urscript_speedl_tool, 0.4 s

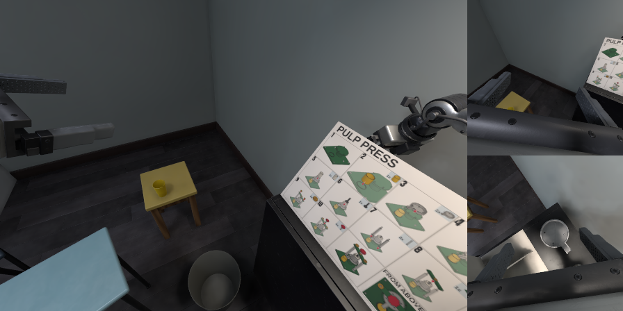R 433 381 449, -3 89 45, 100 1 6, 110. L -228 137 260, 44 39 81, 77 30 -57, 110. Base. Head -12 42. Camera 561, 0 66 75, 100 0 0

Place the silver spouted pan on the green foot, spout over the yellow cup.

speedl(in_tool([-0.084, 0.027, 0.170, 0.01, -0.08, -0.04]), a=5) # right
rq_move(0) # right
speedl(in_tool([0.000, 0.000, 0.000, 0.00, 0.00, 0.00]), a=5) # left
rq_move(0) # left
set_base([0.000, 0.000, 0.000])
set_head([0.00, 0.00])
